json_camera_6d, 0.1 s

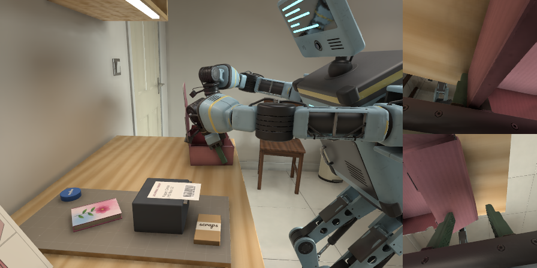R 63 -61 1117, 14 95 29, -3 -29 96, 57. L 83 94 920, 43 86 27, -3 -29 96, 10. Base. Camera 1228, 1 -96 -29
{"right": {"position": [0.063, -0.061, 1.117], "rotation": [-0.990, 0.141, 0.010, -0.031, -0.288, 0.957], "gripper": 0.057}, "left": {"position": [0.083, 0.094, 0.920], "rotation": [-0.901, 0.424, 0.095, -0.034, -0.288, 0.957], "gripper": 0.010}, "base": [0.000, 0.000, 0.000]}

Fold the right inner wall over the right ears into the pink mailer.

{"right": {"position": [0.070, -0.035, 1.116], "rotation": [-0.969, 0.245, 0.042, -0.030, -0.286, 0.958], "gripper": 0.060}, "left": {"position": [0.085, 0.099, 0.923], "rotation": [-0.882, 0.458, 0.110, -0.032, -0.290, 0.956], "gripper": 0.009}, "base": [0.000, 0.000, 0.000]}
